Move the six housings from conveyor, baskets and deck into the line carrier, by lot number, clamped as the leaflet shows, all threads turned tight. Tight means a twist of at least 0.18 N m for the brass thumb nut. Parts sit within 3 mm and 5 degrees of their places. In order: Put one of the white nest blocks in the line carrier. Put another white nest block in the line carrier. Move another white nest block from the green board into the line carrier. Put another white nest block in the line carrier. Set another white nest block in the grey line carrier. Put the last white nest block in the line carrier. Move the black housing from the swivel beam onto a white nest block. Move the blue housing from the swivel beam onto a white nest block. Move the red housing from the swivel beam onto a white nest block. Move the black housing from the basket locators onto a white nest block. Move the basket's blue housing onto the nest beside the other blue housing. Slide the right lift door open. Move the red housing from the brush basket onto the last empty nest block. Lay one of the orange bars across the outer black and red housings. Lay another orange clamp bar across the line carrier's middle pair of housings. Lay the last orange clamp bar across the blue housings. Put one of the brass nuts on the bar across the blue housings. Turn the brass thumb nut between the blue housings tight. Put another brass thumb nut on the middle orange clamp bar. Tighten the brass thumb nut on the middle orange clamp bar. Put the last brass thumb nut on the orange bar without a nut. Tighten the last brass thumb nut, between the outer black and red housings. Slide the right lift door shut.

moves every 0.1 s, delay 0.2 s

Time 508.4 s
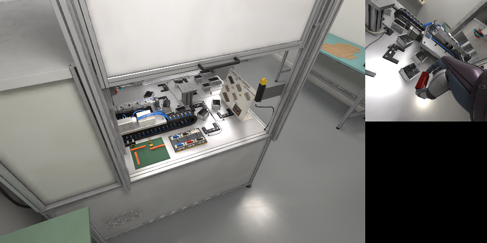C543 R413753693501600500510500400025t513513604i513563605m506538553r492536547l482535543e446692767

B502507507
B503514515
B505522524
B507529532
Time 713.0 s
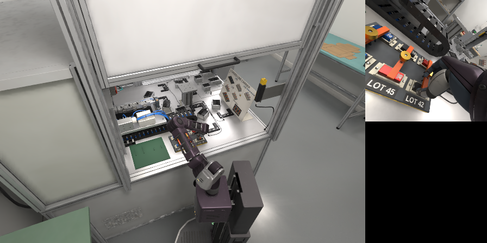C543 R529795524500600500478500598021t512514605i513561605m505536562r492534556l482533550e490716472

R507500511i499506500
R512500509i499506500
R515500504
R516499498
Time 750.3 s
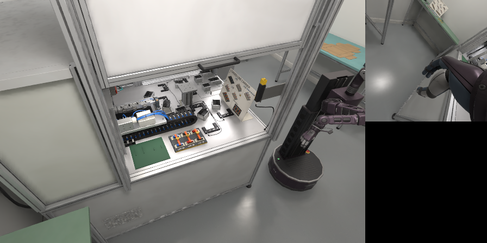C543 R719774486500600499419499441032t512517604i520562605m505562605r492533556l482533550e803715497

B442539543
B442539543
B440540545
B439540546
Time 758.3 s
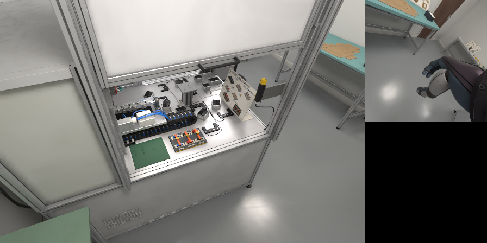C543 R827774934501600501579499439032t512517604i520562605m505562605r492533556l482533550e793715999

B481555533
B482552531
B483550530
B484548529
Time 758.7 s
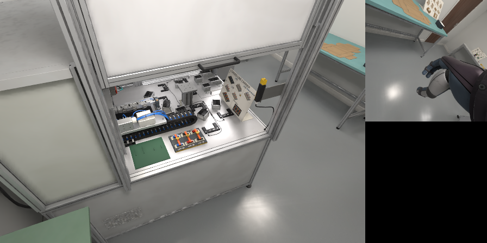C543 R813774961501600501584499446032t512517604i520562605m505562605r492533556l482533550e775715999

B486544527
B487542525
B488538523
B488535521
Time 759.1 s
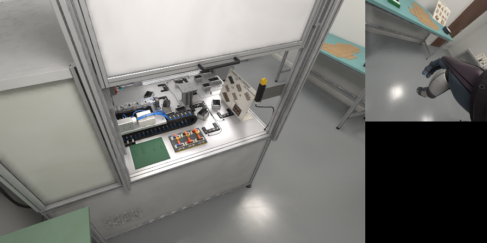C543 R797774987501600501589499455032t512517604i520562605m505562605r492533556l482533550e750715999

B489532519
B491528517
B493524514
B494520512
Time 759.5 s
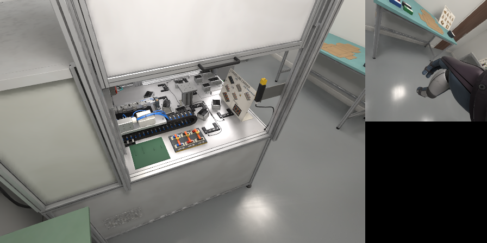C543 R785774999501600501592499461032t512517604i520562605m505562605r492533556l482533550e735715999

B495517510
B496513508
B497509505
B498505503
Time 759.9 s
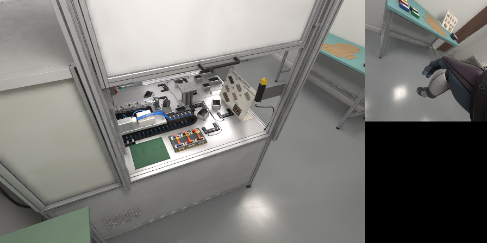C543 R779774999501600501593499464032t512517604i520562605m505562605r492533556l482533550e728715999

hold
B497501500
B493504499
B489507499
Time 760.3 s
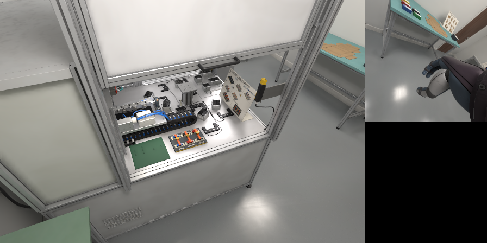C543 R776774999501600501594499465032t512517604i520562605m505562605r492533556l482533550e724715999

B486509499
B482511500
B478514499
B475516499
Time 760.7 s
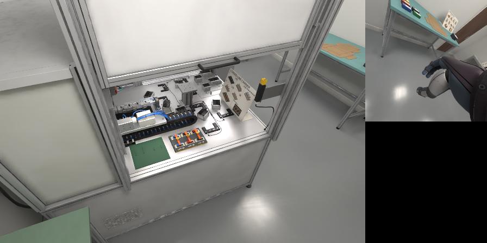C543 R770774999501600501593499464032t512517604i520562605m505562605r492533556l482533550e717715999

B471518499
B468520499
B465523498
B461525498
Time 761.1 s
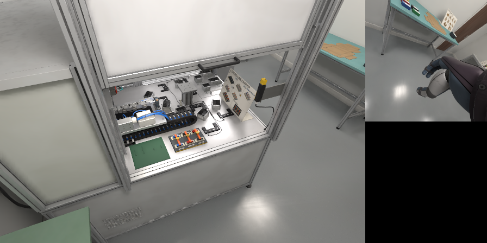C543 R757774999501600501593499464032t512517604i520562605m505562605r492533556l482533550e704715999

B459526499
B456528499
B453530498
B450532497
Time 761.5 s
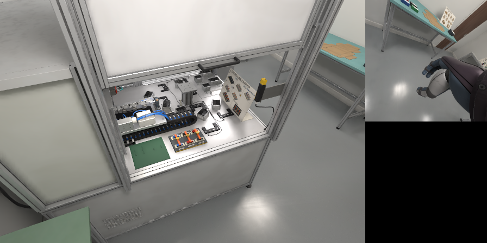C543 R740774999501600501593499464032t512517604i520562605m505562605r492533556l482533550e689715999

B449533498
B446534498
B444535498
B442536498
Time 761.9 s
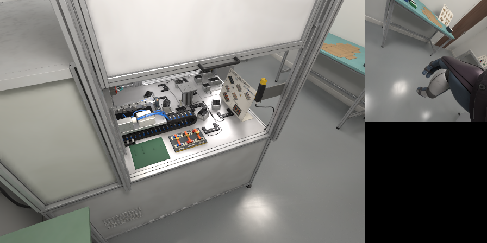C543 R716774993501600501593499463032t512517604i520562605m505562605r492533556l482533550e665715999

B442537497
B441538497
B439539498
B438539498
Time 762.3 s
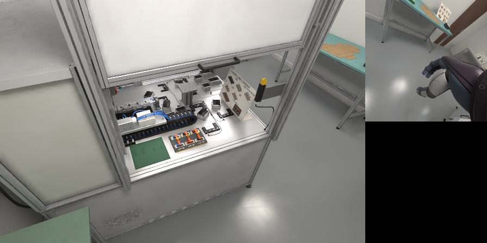C543 R684774982501600501593499462032t512517604i520562605m505562605r492533556l482533550e629715999

B438540497
B437540497
B436541497
B437540498
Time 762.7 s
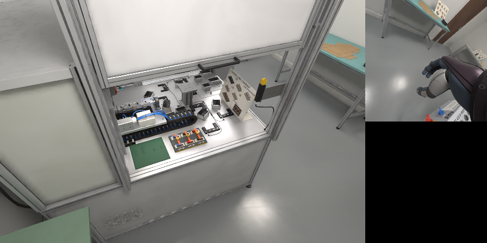C543 R656774973501600501592499462032t512517604i520562605m505562605r492533556l482533550e606715999

B439539498
B438540498
B437540497
B440538497
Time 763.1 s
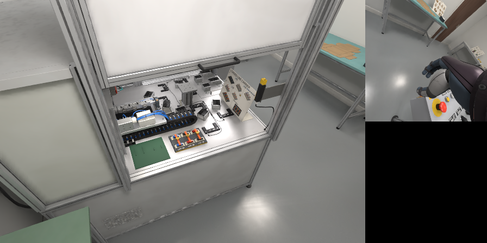C543 R624774963501600501592499461032t512517604i520562605m505562605r492533556l482533550e575715999

B441538497
B442537498
B443536498
B446534498
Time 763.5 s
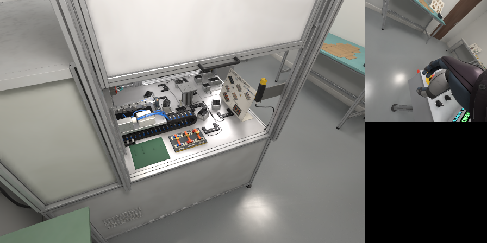C543 R593774953501600501592499460032t512517604i520562605m505562605r492533556l482533550e545715999

B448533498
B449532498
B452531498
B454530498
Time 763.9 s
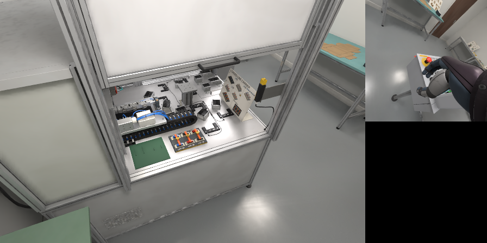C543 R565774945501600501592499460032t512517604i520562605m505562605r492533556l482533550e517715999

B457527498
B460525498
B463523499
B467521499
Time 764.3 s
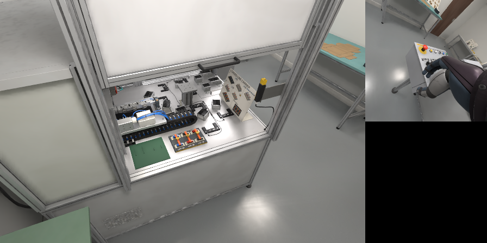C543 R539774938501600501591499459032t512517604i520562605m505562605r492533556l482533550e489715999

B470519499
B473518499
B476515499
B480513499
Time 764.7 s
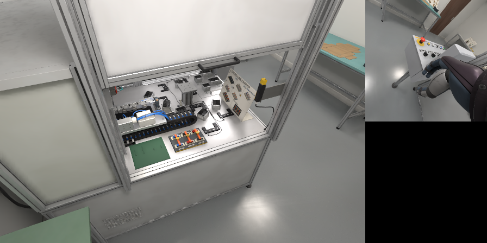C543 R523774933501600501591499459032t512517604i520562605m505562605r492533556l482533550e473715999

B484510499
B487508499
B491506500
B495504500
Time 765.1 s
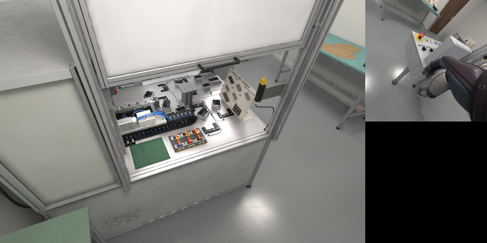C543 R513774930501600501591499459032t512517604i520562605m505562605r492533556l482533550e465715996

hold
hold
hold
hold
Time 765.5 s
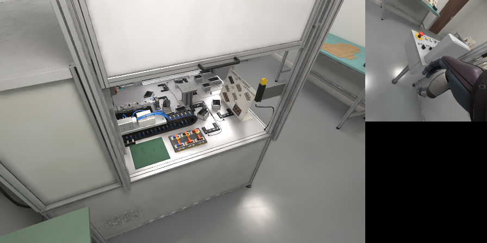C543 R510774930501600501591499459032t512517604i520562605m505562605r492533556l482533550e463715996

hold
R498498500
R499493500e501494499
R499485500e501485499
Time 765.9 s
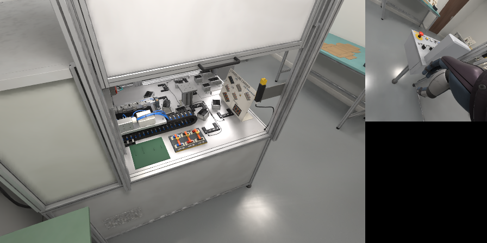C543 R511774930501600501591499458032t512517604i520562605m505562605r492533556l482533550e463715996

R499477501e500478499
R499473501e499475499
R499473500e499476499
R499476500e501479499
